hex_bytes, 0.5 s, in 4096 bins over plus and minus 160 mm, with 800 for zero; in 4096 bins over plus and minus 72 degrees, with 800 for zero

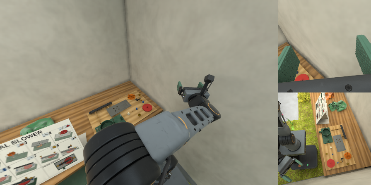R 267 307 388, 12 7 99, 99 -4 -12, 94. Base. Camera 737, 0 67 74, 100 0 0

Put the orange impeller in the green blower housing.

77160E9828787B67FB6CF800800800
